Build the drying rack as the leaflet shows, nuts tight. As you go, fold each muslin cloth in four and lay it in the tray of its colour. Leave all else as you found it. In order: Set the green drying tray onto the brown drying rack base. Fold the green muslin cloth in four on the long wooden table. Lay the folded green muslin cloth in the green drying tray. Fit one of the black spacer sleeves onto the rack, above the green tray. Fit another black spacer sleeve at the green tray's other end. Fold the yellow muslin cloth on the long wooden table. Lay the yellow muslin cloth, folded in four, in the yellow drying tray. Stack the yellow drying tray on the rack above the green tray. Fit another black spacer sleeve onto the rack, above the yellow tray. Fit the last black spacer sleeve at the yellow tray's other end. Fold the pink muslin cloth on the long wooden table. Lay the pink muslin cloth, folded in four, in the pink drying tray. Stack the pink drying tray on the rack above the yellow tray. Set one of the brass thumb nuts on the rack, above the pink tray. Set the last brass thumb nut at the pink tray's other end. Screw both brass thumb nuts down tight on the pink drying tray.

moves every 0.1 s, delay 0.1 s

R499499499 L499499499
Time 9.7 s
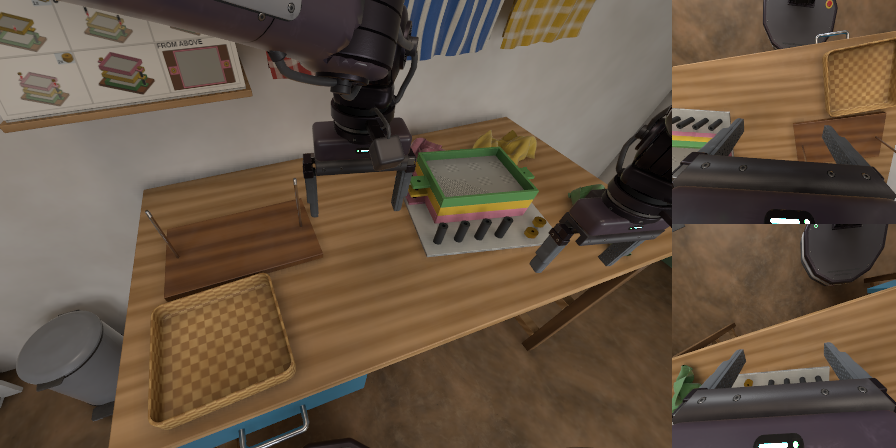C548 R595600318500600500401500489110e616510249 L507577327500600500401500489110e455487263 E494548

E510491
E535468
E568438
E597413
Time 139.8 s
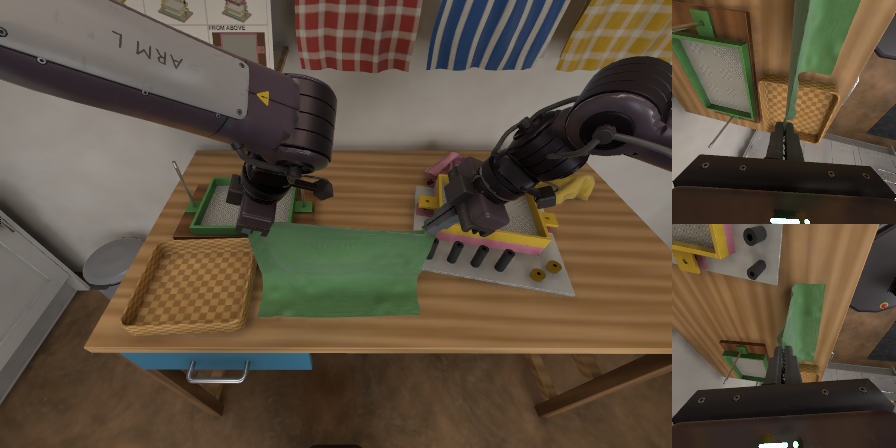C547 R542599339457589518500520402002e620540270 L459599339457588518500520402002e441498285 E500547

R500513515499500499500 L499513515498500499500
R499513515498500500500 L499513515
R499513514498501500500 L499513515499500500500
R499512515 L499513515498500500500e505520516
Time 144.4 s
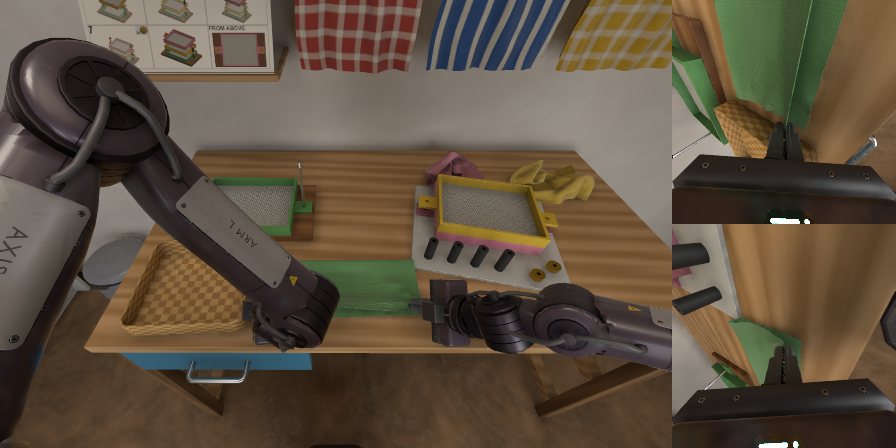C547 R541644325465577553500557418002e628558255 L459644326462576553500557418002e450529304 E500547

R500499499501500500518 L499500499500500500518
hold
hold
hold
hold
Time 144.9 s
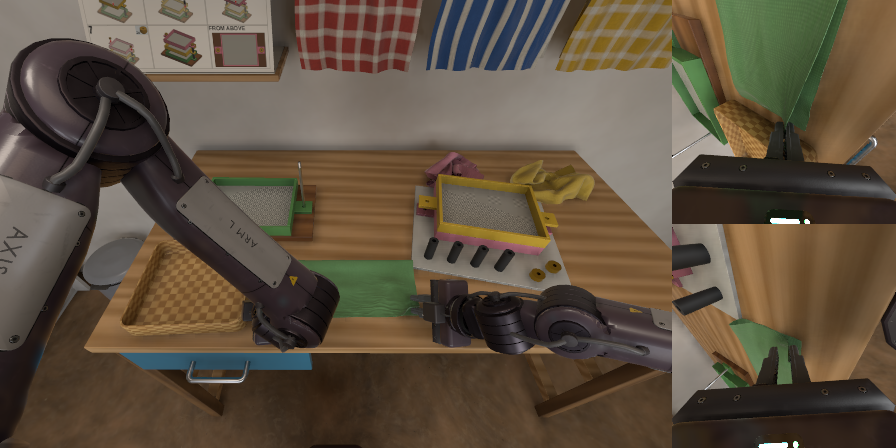C547 R542644325465577554500558418020e628558255 L459644326462576553500557418002e450529304 E500547

hold
hold
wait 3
R498500500
hold
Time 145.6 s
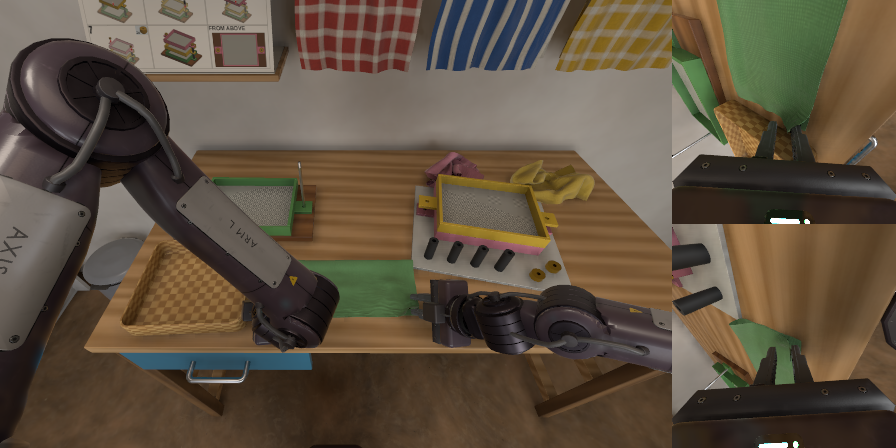C547 R542644325465577554500558418020e628558255 L459644326462576553500557418020e450529304 E500547

hold
hold
R500498496 L499498496
R500497493 L498497493
R501496489 L498496490
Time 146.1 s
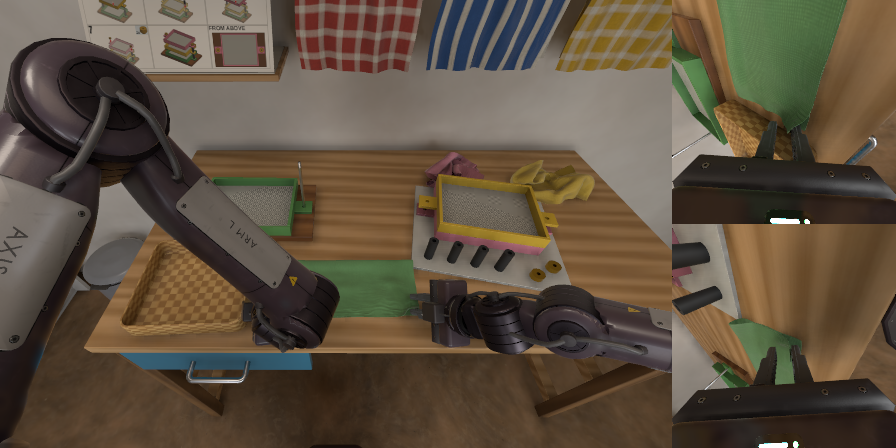C547 R541644325465577554500558418020e628558255 L459644326462576553500557418020e450529304 E500547

R502494488 L498494488500500499500
R504490489 L498490489499500496500
R507485491 L497487491497501493500
R510480495 L496483493494501489500
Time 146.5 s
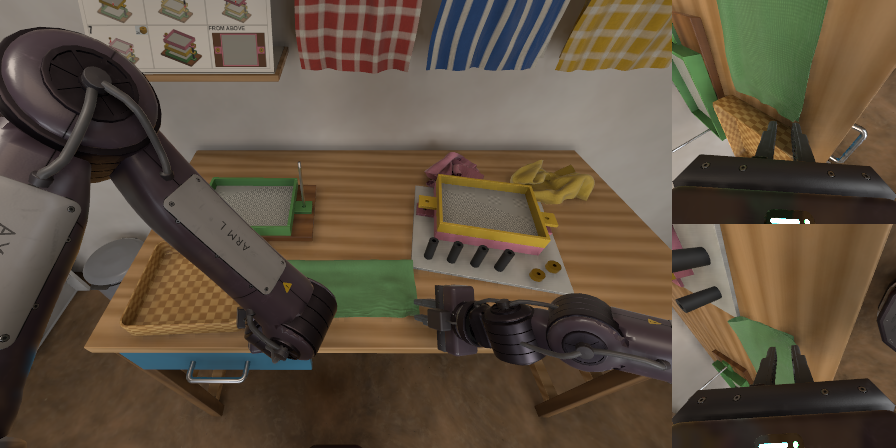C547 R542642321465577554500558418020e629557250 L459642322463577553500557418020e448526303 E500547

R512477498499500500503 L497480496493501487503e438477483
R514478503498500500500 L497480501494498486500e433489480
R516480508496499501505 L497482505495494486505e435502479
R517481511495499501500 L497484508495492487500e441509479
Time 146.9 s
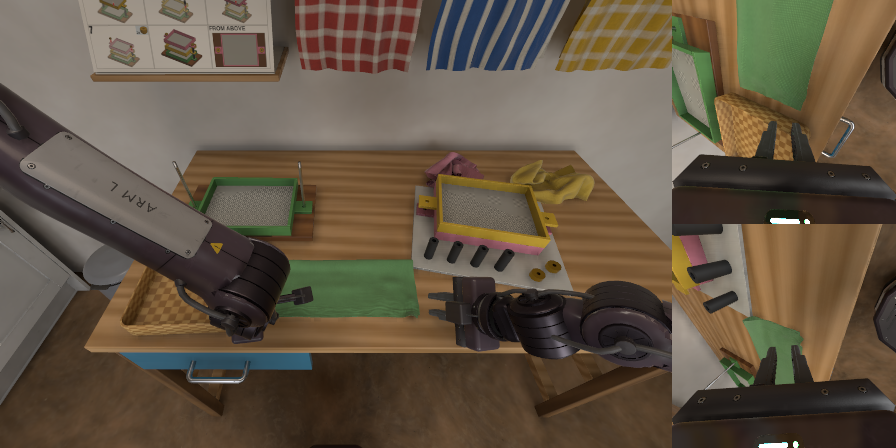C547 R549632320465577553500557418020e631554240 L458633320479587545511548413020e423518297 E500547

R519482512495499501508 L496484510495491487500e448513478
R518482512494499502500 L495484510496491487503e454516477
R518482512494499502500 L495484509496491487505e460517477
R518482513495499501500 L495484510495491487500e469513478
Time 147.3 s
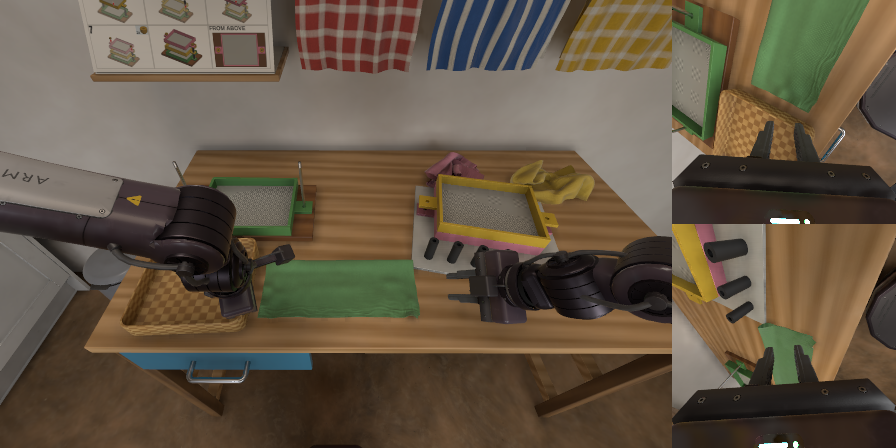C547 R557624325462580546500550413028e631553238 L456626324492593537531537413028e400523287 E500547

R518482513495499501505 L496484510495491487503
R518482513494499501500 L496484510496491487500
R518482512494499502500 L496484510496491487500
R516483511495500502500 L496485509496491488500
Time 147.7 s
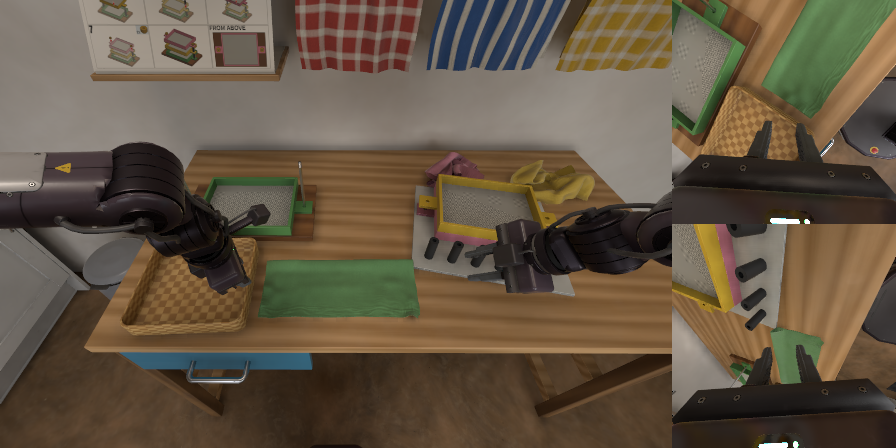C547 R565616331460583538500542409033e631552241 L455619329506595530549523416033e388527277 E500547

R514484510496500501503 L497486508496492490503
R512488508497499500500 L498489506497494492500
R509492505497499500500 L498492505498496494500
R505495502 L498495502
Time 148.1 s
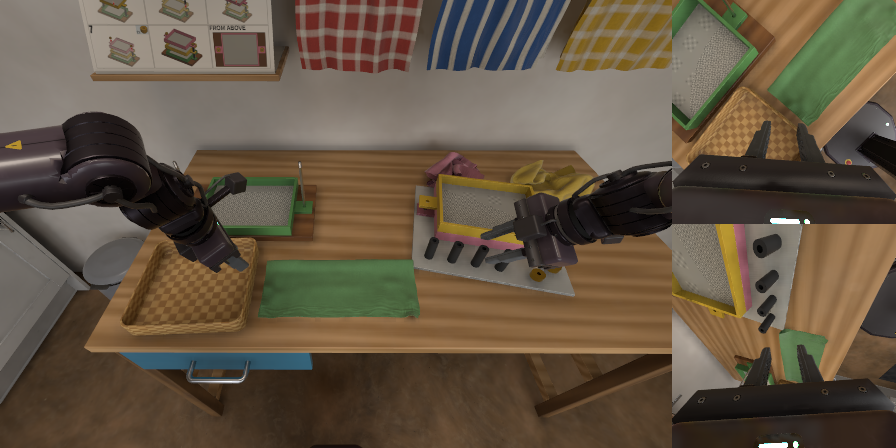C547 R572610336458585532500536407036e631551245 L454613333518595526561510421036e383530271 E500547

hold
hold
hold
L500500499500500499500 B500499500
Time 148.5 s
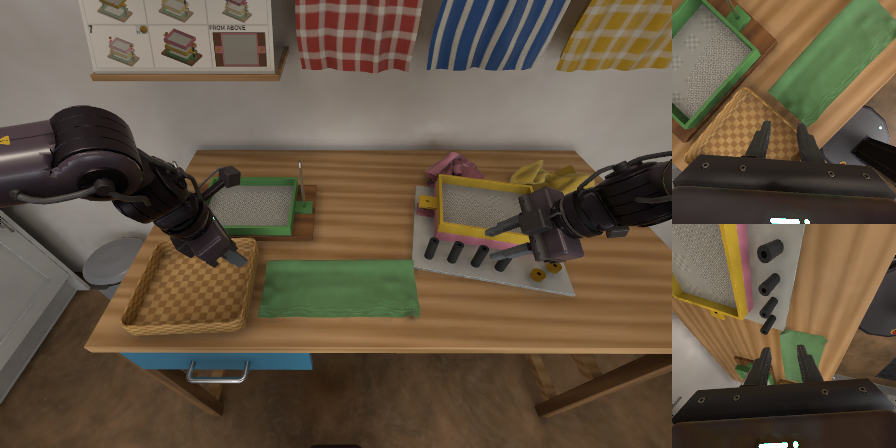C547 R573609337458585531501534406036e630550246 L453612334520595525563507422036e382530270 E500547

B502491500
B505478500
B508464499
B510455499
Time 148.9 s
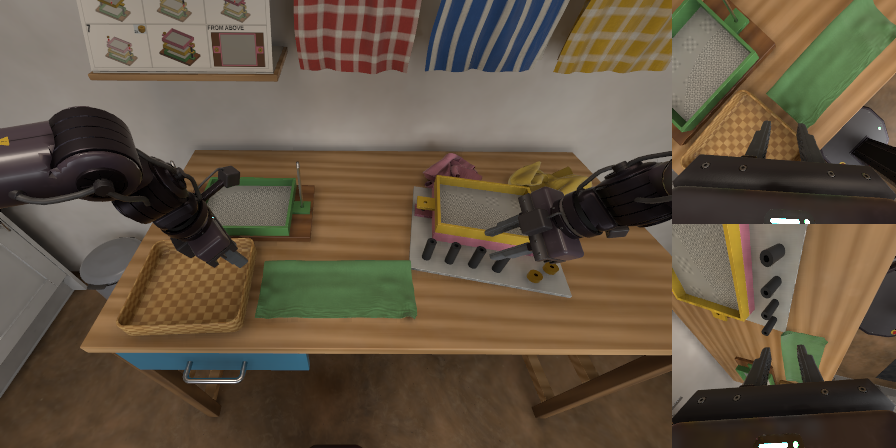C547 R574608337458586531501534406036e633550247 L454612334522594525563506422036e385530271 E500547

B510452499
R501500499 B509457499
B507468500
B504483500
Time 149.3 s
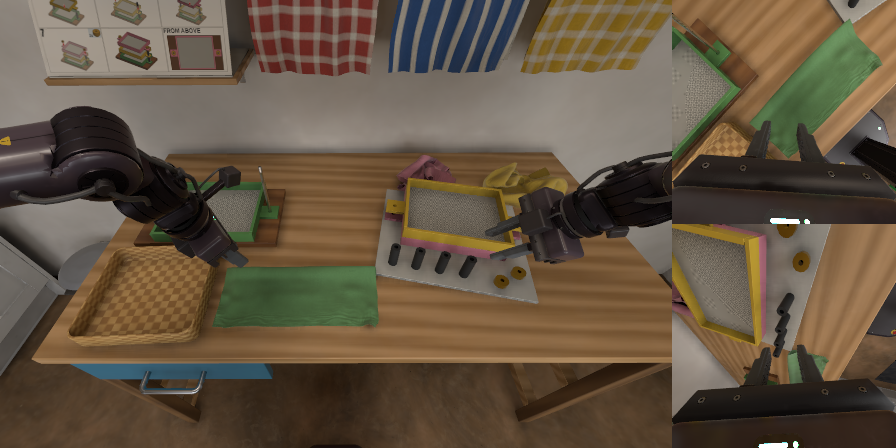C547 R573609337457585531500534406036e629550246 L453612333520595525563507422036e380530270 E500547

hold
hold
L498499499
hold
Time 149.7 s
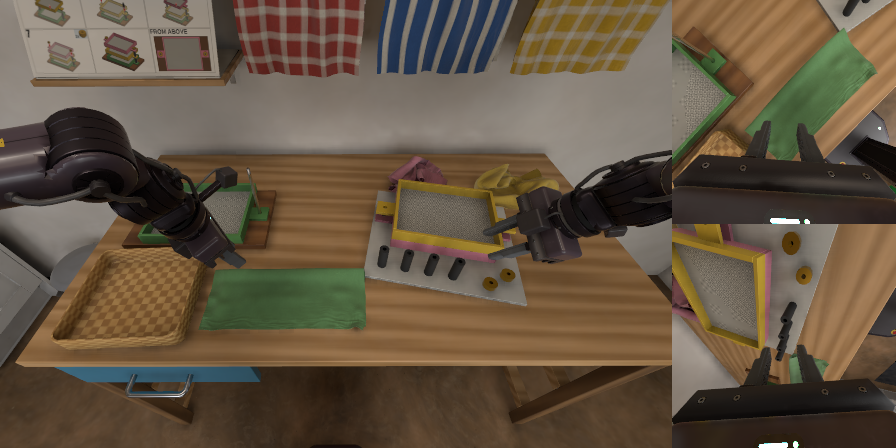C547 R572609337458585531501534406036e629550246 L452612333521595525563507422036e381531269 E500547

L504499500500500501500
hold
hold
hold
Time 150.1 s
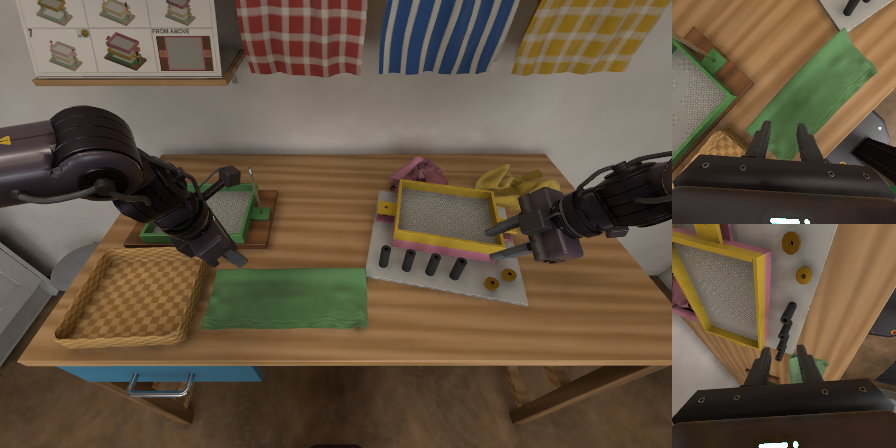C547 R573609337458585531500534406036e630550246 L453612334520595525563507422036e382530270 E500547

hold
hold
L506501499499497500500
L513503498497494501500
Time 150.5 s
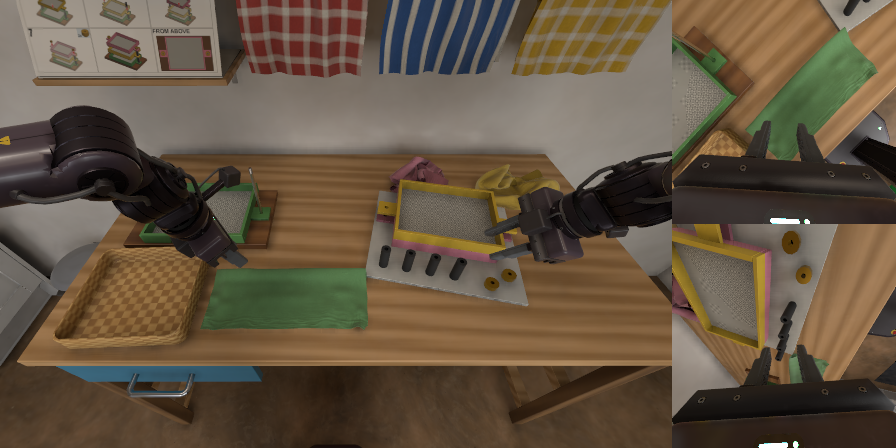C547 R573609337458585531501534406036e631550246 L453612334520595525563507422036e383530270 E500547

L519506498495491502500
L524508497494489502500
L528508497494487503500
L531508497493485503500
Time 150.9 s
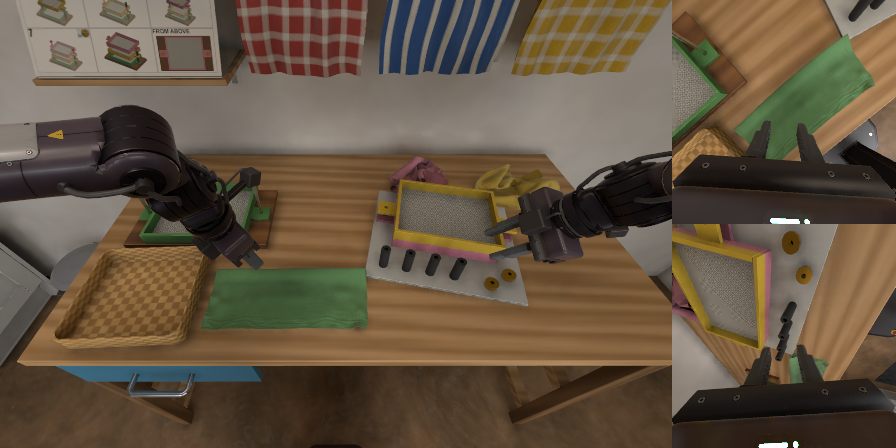C547 R573609337458585531501534406036e630550246 L461615333515597521572504431036e390528280 E500547

L532508497493485502500
L532509496493485502500e540498527
L531509496493485503500
L531509496493485503500
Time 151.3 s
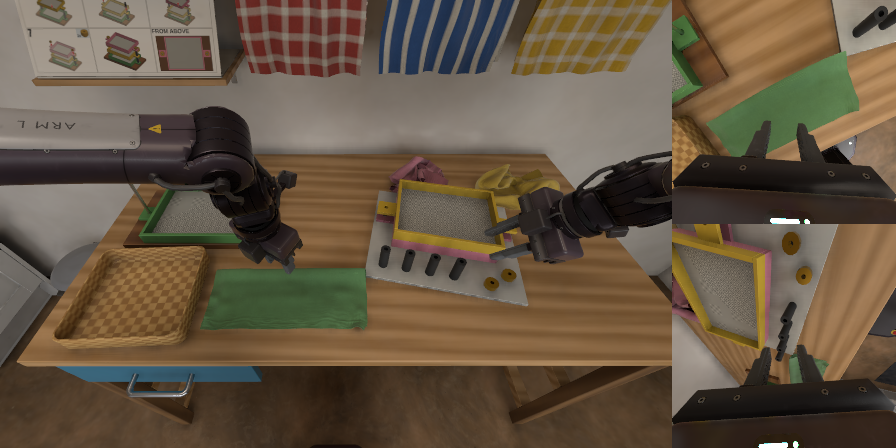C547 R573609337458585531501534406036e630550246 L475618332507599513586500448036e407526293 E500547

L531508497493485502500
L531509497493485502500
L531512497495486502500
L532515497497487501500
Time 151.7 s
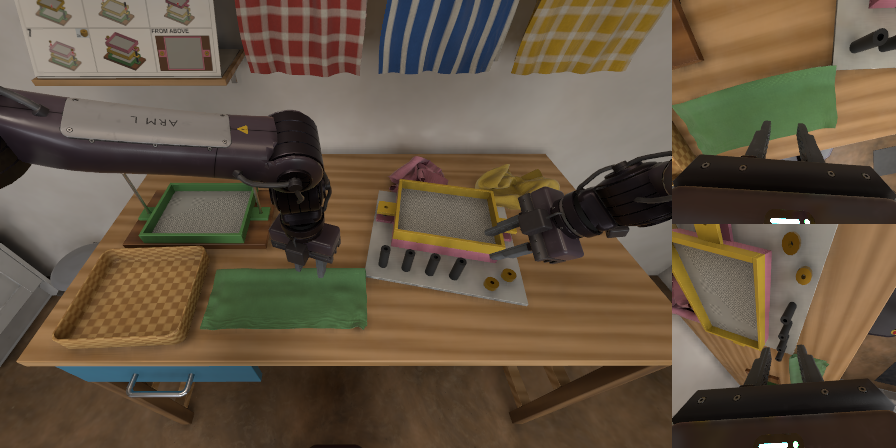C547 R573609337458585531500534406036e630550246 L489623331501600503595500470036e424529302 E500547

L531519498499488500500
L530521499500488500500
L529520499501489500500
L526517498501491499500
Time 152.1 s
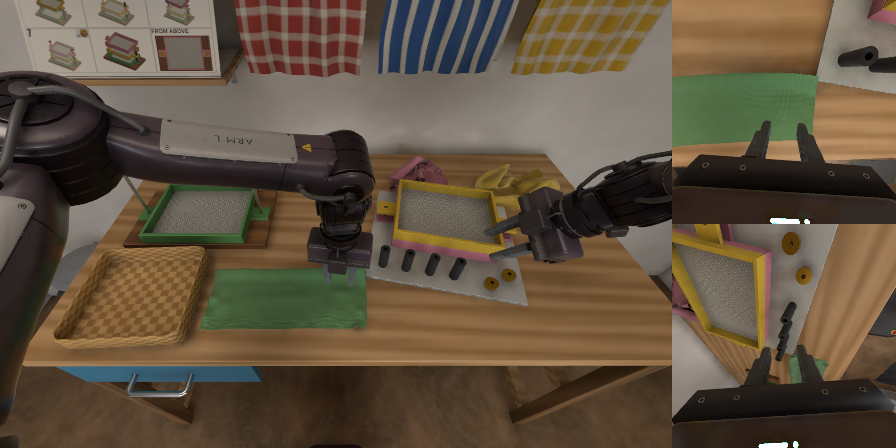C547 R573609337458585531501534406036e630550246 L503631331500600499599500489036e439536306 E500547

L520513499500493499500
L514510499500494500500
L507505499
hold
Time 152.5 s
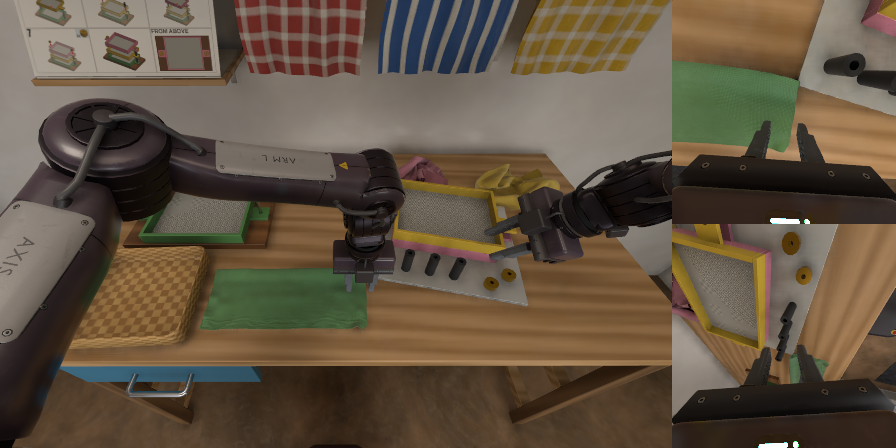C547 R573609337458585531501534406036e630550246 L513637331500600500600500501036e448541307 E500547

hold
hold
hold
L500503499
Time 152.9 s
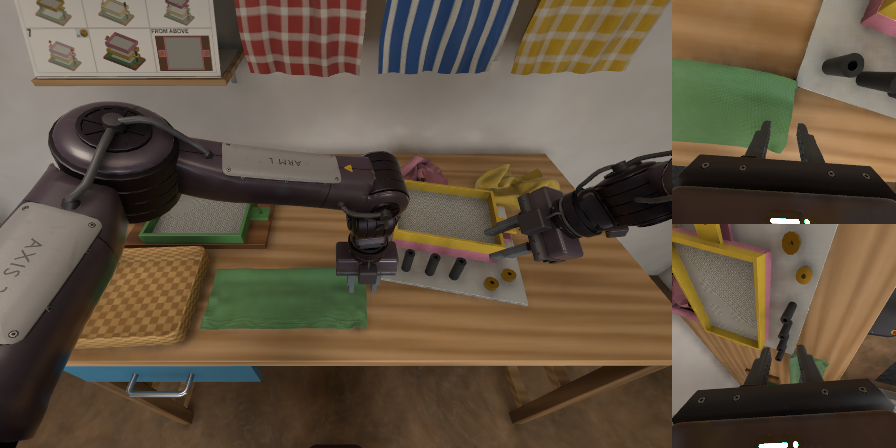C547 R573609337458585531501534406036e630550246 L514638331500600500600500501036e449542307 E500547

L500508499
L500512499
L499514500
L499515499e506505500
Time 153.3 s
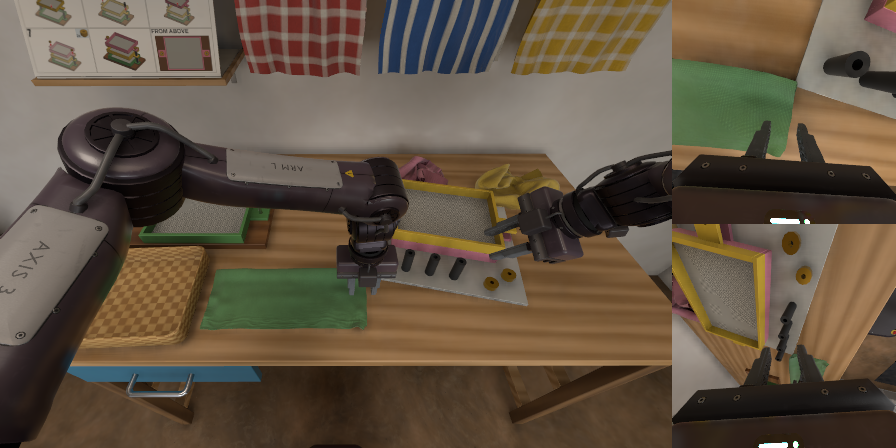C547 R573609337458585531501534406036e630550246 L514640331500600500600500501036e449544307 E500547

L500513499e506505500
L500508499
L499505499
hold
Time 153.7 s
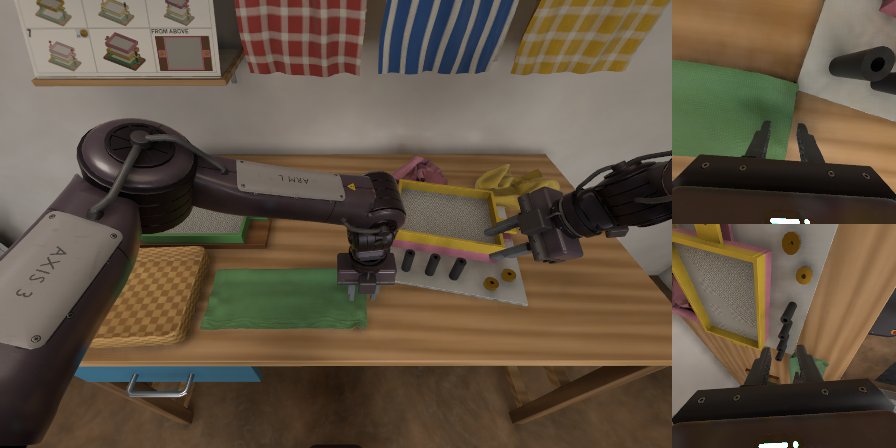C547 R573609337458585531501534406036e630550246 L514647331500600500600500501036e451546307 E500547

L499501499
hold
hold
hold
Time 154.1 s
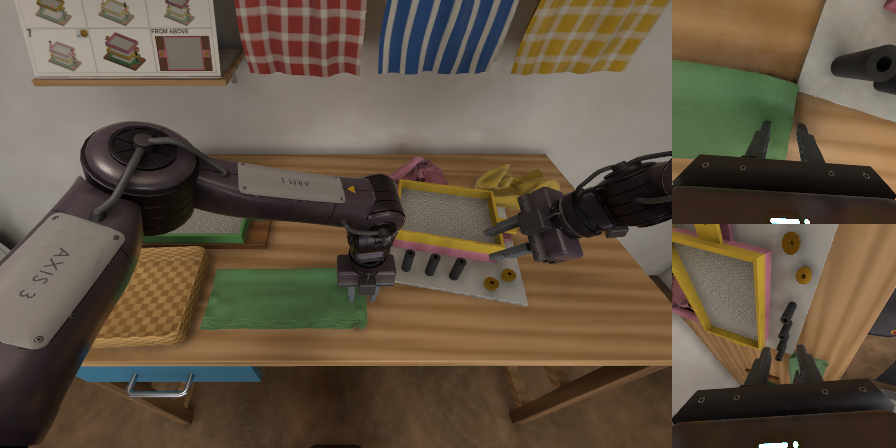C547 R573609337458585531501534406036e630550246 L514648331500600500600500501036e451547307 E500547

L499499499500500499496
hold
hold
hold
hold
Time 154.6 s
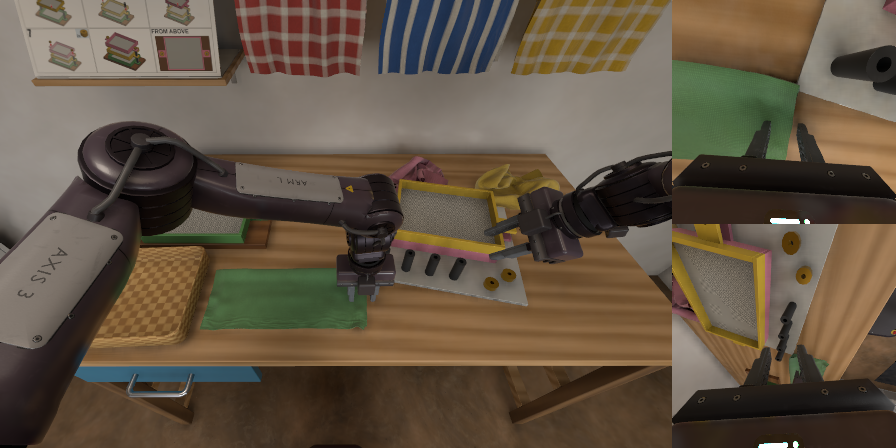C547 R573609337458585531501534406036e630550246 L514648331501600500600500501036e451547308 E500547

hold
L499500499500500500494
hold
L499499499
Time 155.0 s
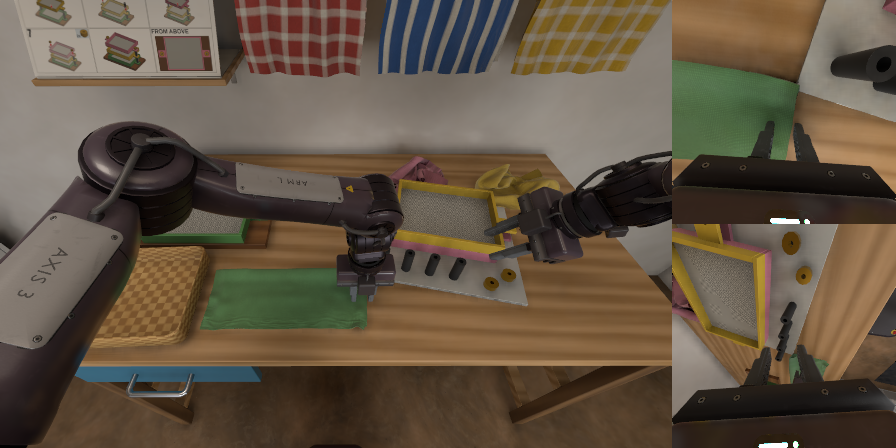C547 R573609337458585531501534406036e630550246 L514648331500600500600500501026e451547307 E500547

hold
L499499499501500500493
hold
L499499499500500500500
hold
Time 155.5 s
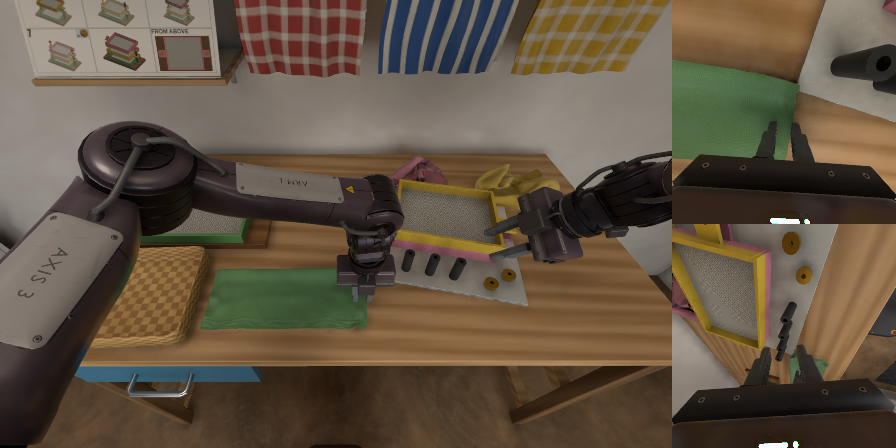C547 R573609337458585531501534406036e630550246 L514648331500600500600500501019e451547307 E500547

L499500499500500500494
hold
hold
hold
L499499499500500500494
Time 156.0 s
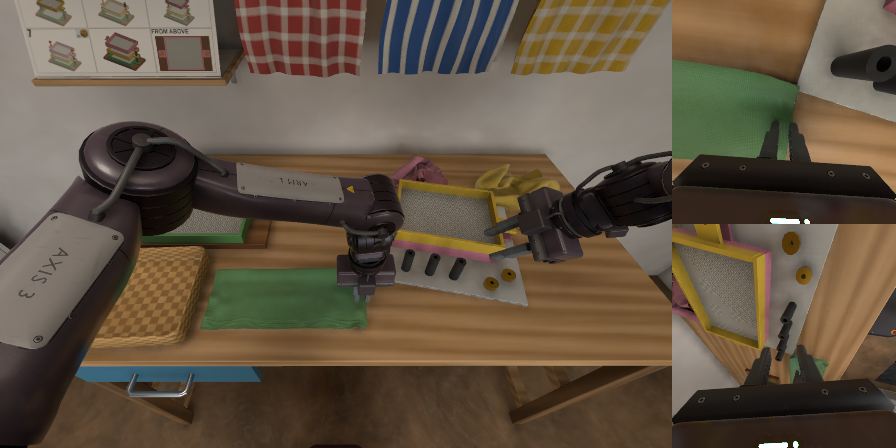C547 R573609337458585531501534406036e630550246 L514648331500600500600500501013e451547308 E500547

L499499499500500500494
L499499499500500500495
hold
hold
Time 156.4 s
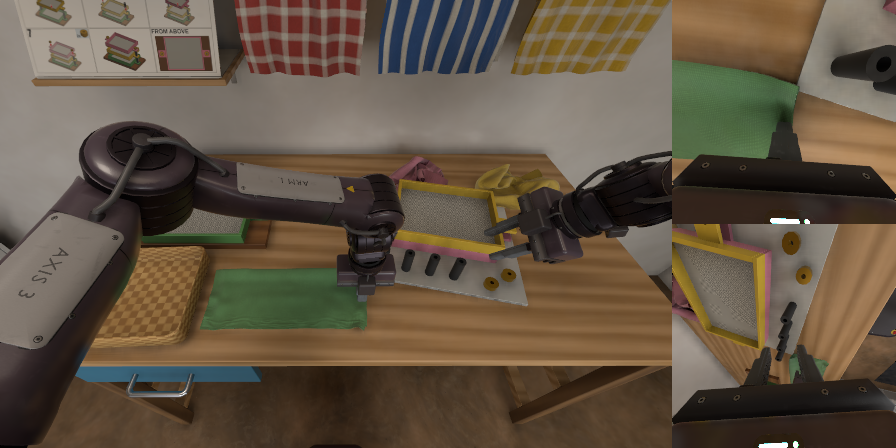C547 R573609337458585531501534406036e630550246 L514648331500600500600500501000e451547307 E500547

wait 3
L499497499
L498493499
L497489499
L496487499
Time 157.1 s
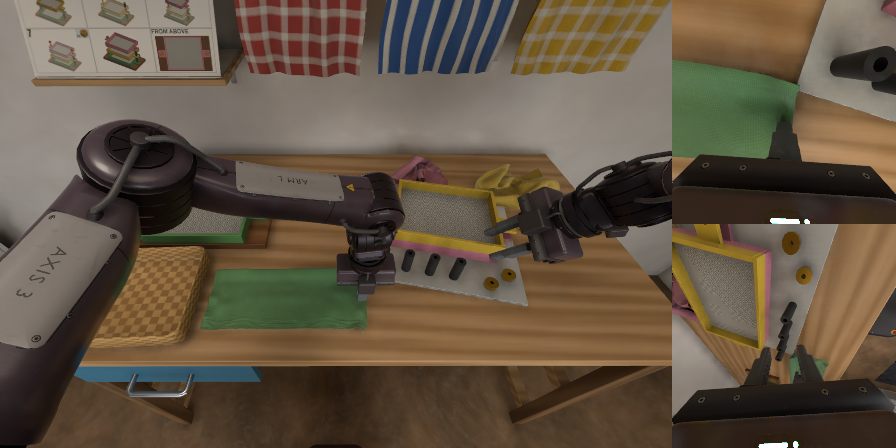C547 R573609337458585531501534406036e630550246 L514647331500600500600500501000e450546307 E500547

L496487498
L496487499
L497489499
L497492499
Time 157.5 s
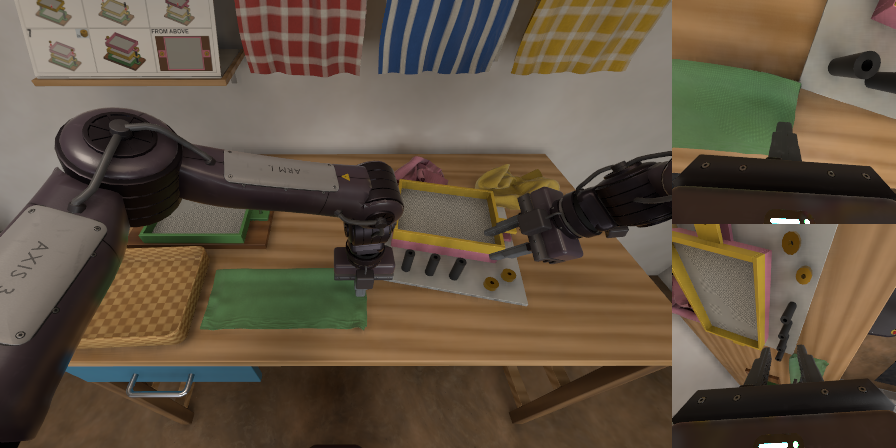C547 R573609337458585531501534406036e630550246 L513641331500600500600500501000e448543307 E500547

L498496499
L499498499
hold
hold
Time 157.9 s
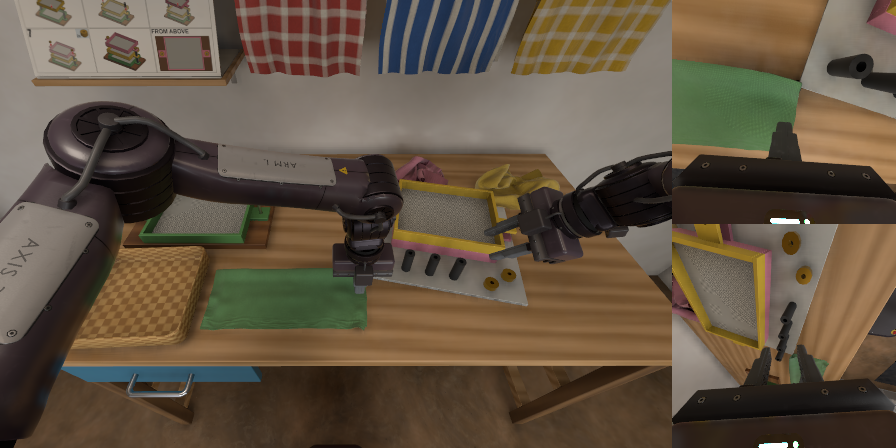C547 R573609337458585531501534406036e630550246 L512639331500600500600500501000e447542307 E500547

L499501499500500500510
L500502499500500500514
L501504499
L501505499500500500526
L501506499
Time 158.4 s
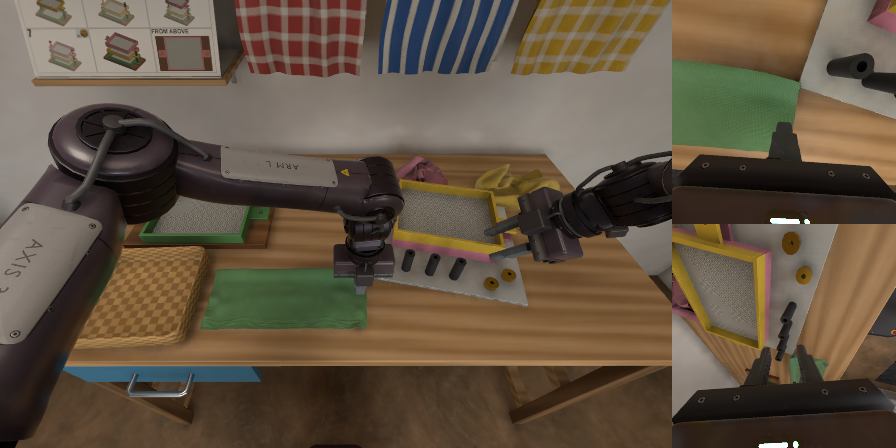C547 R573609337458585531501534406036e630550246 L513640331500600500600500501000e448542307 E500547

L502506499501500500527
L502507499
L501507499
L500507499
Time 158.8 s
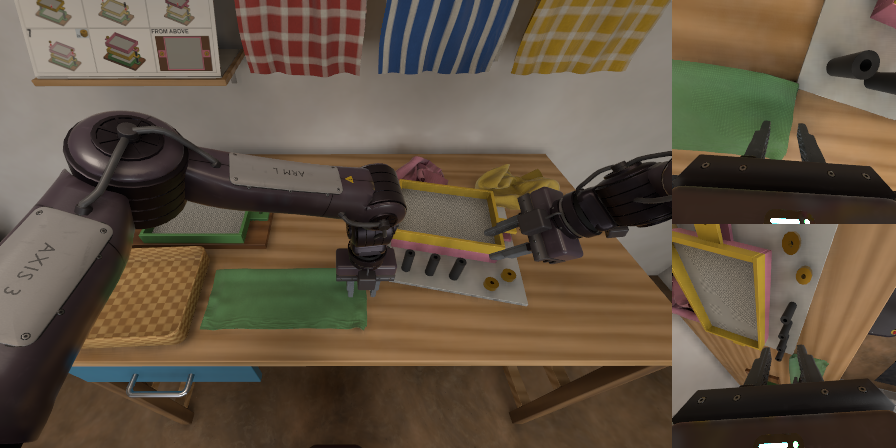C547 R573609337458585531501534406036e630550246 L514643331500600500600500501037e450544307 E500547

L500506499
L500506499
L499505499
L499504499
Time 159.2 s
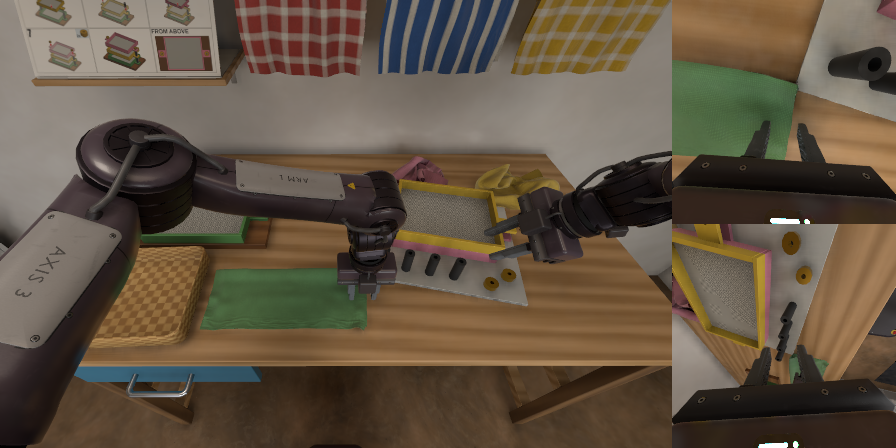C547 R573609337458585531501534406036e630550246 L514646331500600500600500501037e451546307 E500547

L499503499
L499502499
hold
L499501499
hold
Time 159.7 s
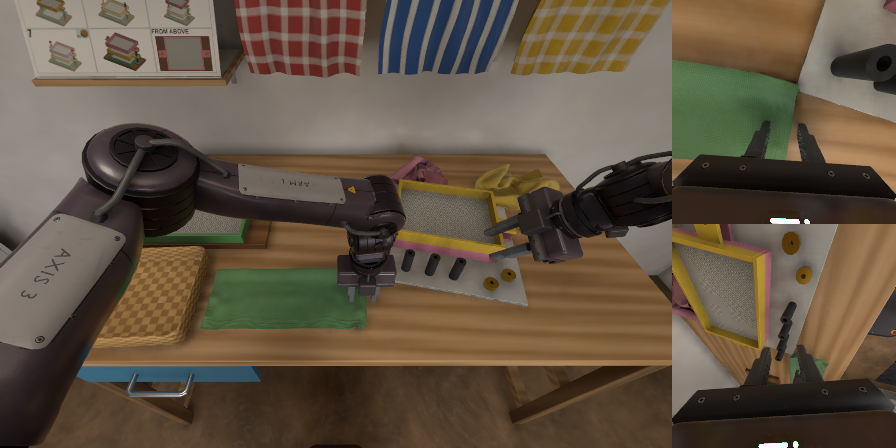C547 R573609337458585531501534406036e630550246 L514648331499600500600501501037e451547308 E500547

hold
L499501499500500501500
L499501499500500503500
hold
hold
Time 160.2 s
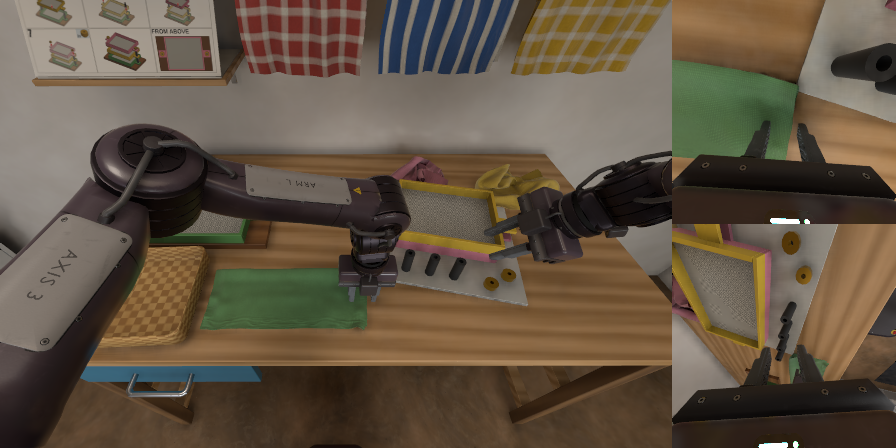C547 R573609337458585531501534406036e630550246 L514648331497600500600503501037e453547307 E500547

hold
L499501499500500500493
hold
hold
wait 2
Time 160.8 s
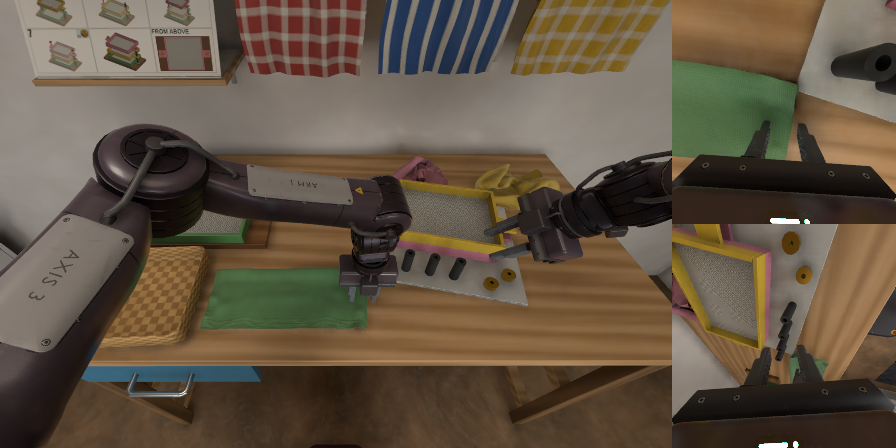C547 R573609337458585531501534406036e630550246 L514648331497600500600503501037e454547307 E500547

hold
L499501499500500500490
L499501499500500500490
hold
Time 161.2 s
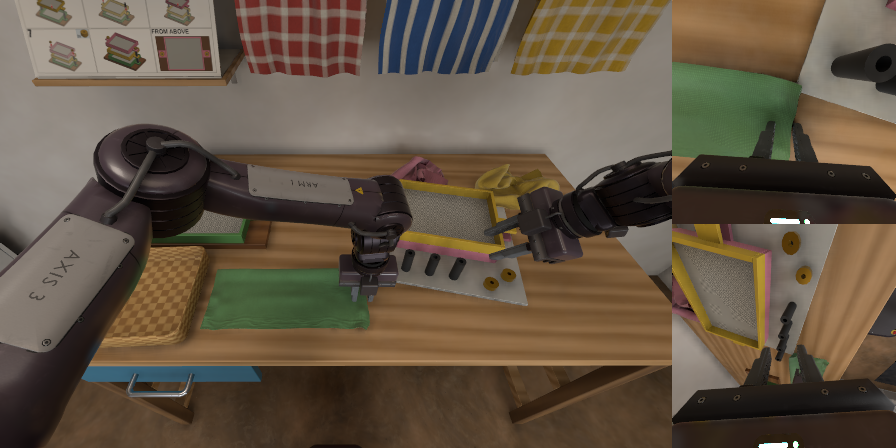C547 R573609337458585531501534406036e630550246 L514648331496600500600504501022e454547307 E500547

hold
L498501498500500499496
hold
L498501499500500500500
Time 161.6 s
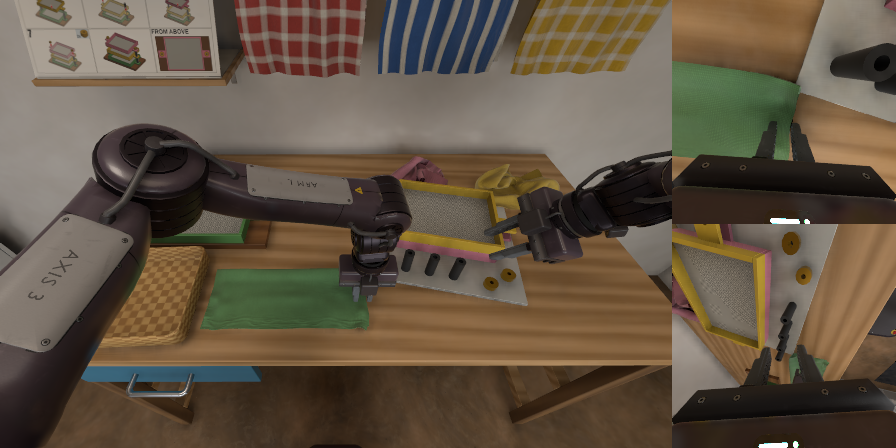C547 R573609337458585531501534406036e630550246 L514648331497600500600503501019e453547307 E500547

hold
L498501499500500500493
hold
hold
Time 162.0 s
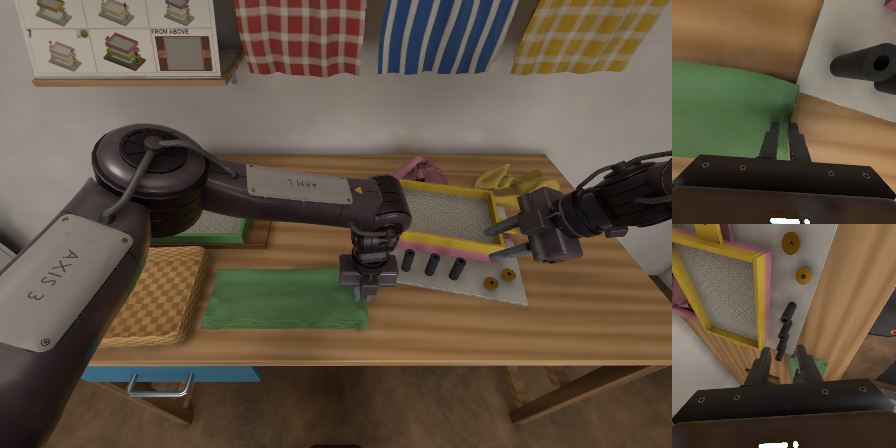C547 R573609337458585531501534406036e630550246 L514648331497600500600503501014e453547307 E500547

hold
L498501499500500500493
L498501499500500500493
hold
hold
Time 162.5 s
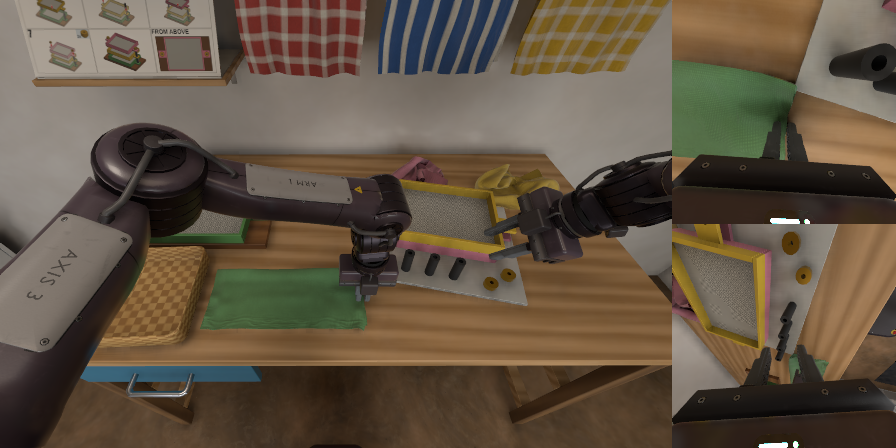C547 R573609337458585531501534406036e630550246 L514648331497600500600503501008e453547307 E500547

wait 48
L497501499
L497498499
L496494499
L496491499500500499500
L497489498500500498500
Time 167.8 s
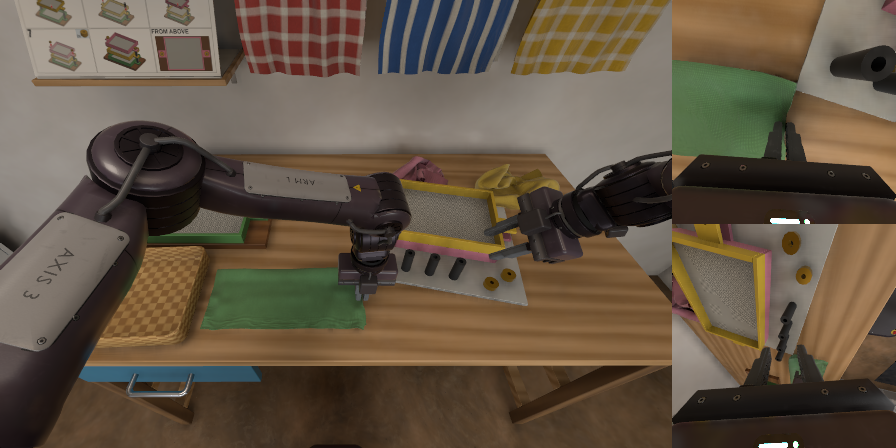C547 R573609337458585531501534406036e630550246 L514647331497600500600503501005e452546307 E500547

L497488498500500498495
L496488499
L497489499500500499500
L498491499
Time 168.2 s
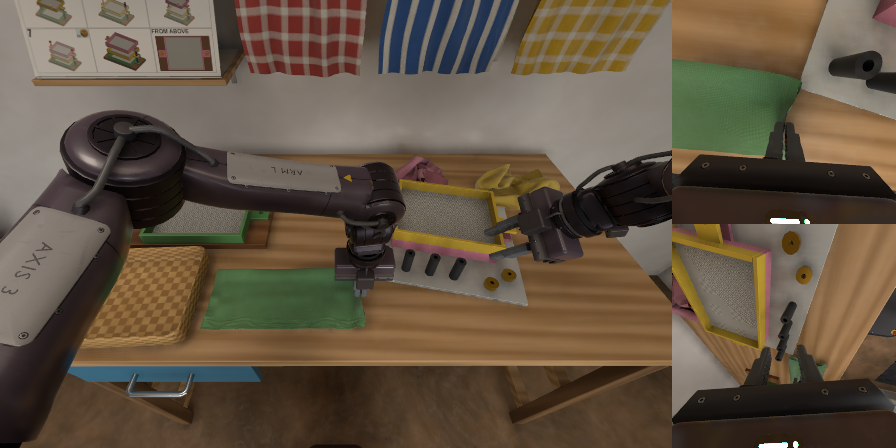C547 R573609337458585531501534406036e630550246 L513642331499600500600501501003e449544307 E500547

L498493499
hold
hold
hold
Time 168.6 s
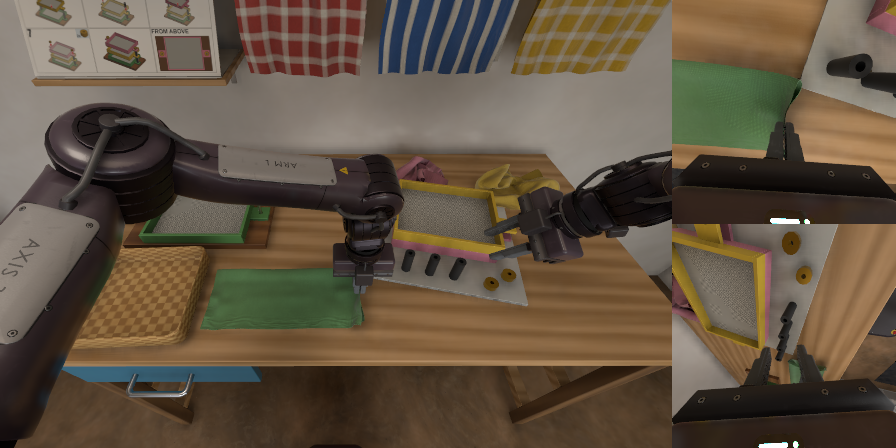C547 R573609337458585531501534406036e630550246 L512639331500600500600500501002e447542307 E500547

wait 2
L496496499
L492493499
L489489499
L486486498
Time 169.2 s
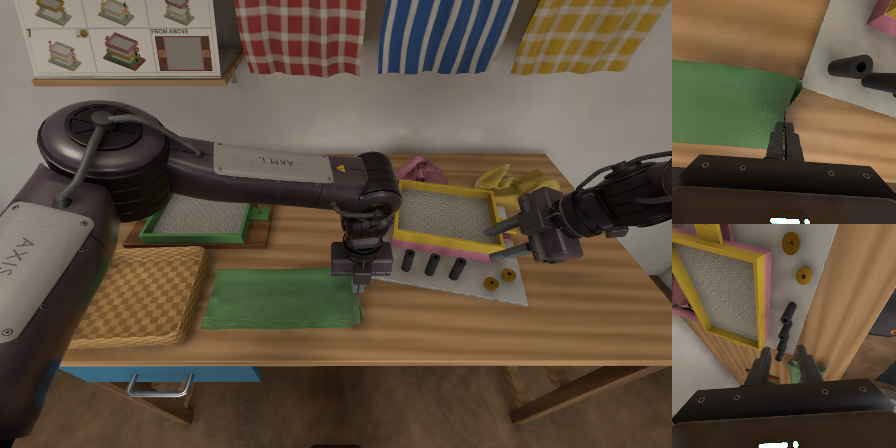C547 R573609337458585531501534406036e630550246 L511638331500600500600500501002e446541307 E500547

L484484498
L483483499e485487497
L483483499e486485496
L483483498e487484495
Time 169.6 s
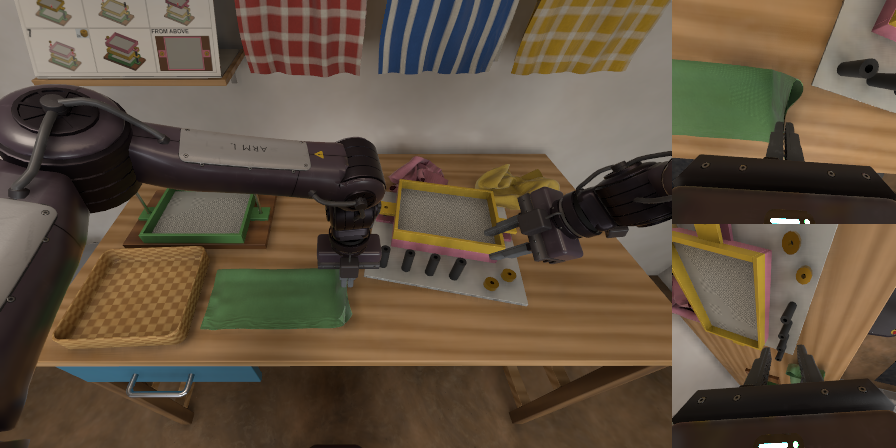C547 R573609337458585531501534406036e630550246 L505631331500600500600500501002e439537306 E500547

L482484498e486483494
L480486498500500499500e484486494
L479488499e481491494
L478489499499500499500e480494494
